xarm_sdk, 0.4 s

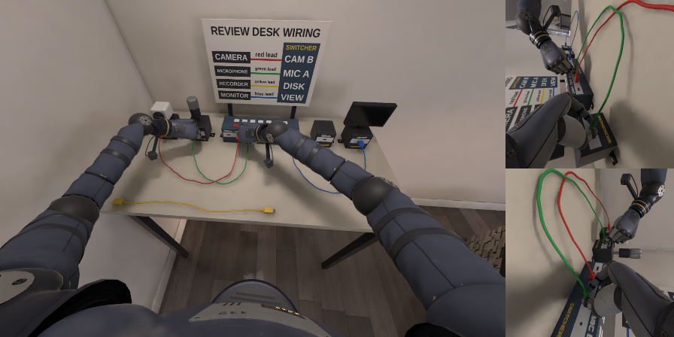R 693 89 902, 70 2 -71, -2 100 0, 0, tips 14 37 124, 16 57 125, 7 45 63, -10 43 56, -22 42 51. L 685 320 902, 69 3 -72, -4 100 0, 0, tips 14 -37 124, 16 -58 125, 7 -45 62, -10 -43 56, -22 -42 51. Camera 126 9 1428, 61 7 -79, 11 -99 0
right.set_servo_cartesian([693.5, 89.0, 902.0, 179.9, 44.4, -178.8])
right.set_gripper_position(0)
right.move_thumb(14.0, 36.8, 124.0)
right.move_index(15.9, 57.3, 125.1)
right.move_middle(6.6, 44.5, 63.1)
right.move_ring(-10.1, 43.2, 55.9)
right.move_little(-21.9, 41.6, 50.7)
left.set_servo_cartesian([685.3, 319.6, 902.0, -179.8, 43.6, -177.4])
left.set_gripper_position(0)
left.move_thumb(14.5, -37.4, 123.6)
left.move_index(15.9, -58.0, 124.6)
left.move_middle(6.8, -45.3, 62.4)
left.move_ring(-9.9, -43.2, 55.9)
left.move_little(-22.1, -42.2, 51.1)

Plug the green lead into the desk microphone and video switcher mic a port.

right.set_servo_cartesian([696.3, 88.8, 902.8, 179.9, 44.4, -178.7])
right.set_gripper_position(1)
right.move_thumb(14.8, 39.3, 123.0)
right.move_index(16.4, 54.9, 124.1)
right.move_middle(6.5, 44.6, 63.1)
right.move_ring(-10.4, 42.6, 56.1)
right.move_little(-21.2, 40.8, 51.2)
left.set_servo_cartesian([688.8, 321.5, 902.8, -179.8, 43.6, -177.5])
left.set_gripper_position(3)
left.move_thumb(14.8, -40.0, 122.6)
left.move_index(16.3, -55.6, 123.6)
left.move_middle(6.8, -44.5, 62.9)
left.move_ring(-10.4, -42.6, 55.7)
left.move_little(-21.5, -41.8, 51.1)
